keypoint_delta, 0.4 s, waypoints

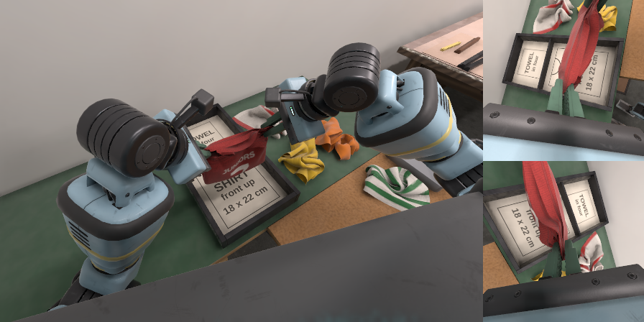R 60 346 359, -47 81 35, -33 -53 78, 8. L -79 344 291, 24 79 57, 52 39 -76, 6. Base. Head -15 52. Camera 1398, 0 79 61, 100 0 0

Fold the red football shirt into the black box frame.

R531512493501503485500510477 L528514478519502482510507489 B500500500
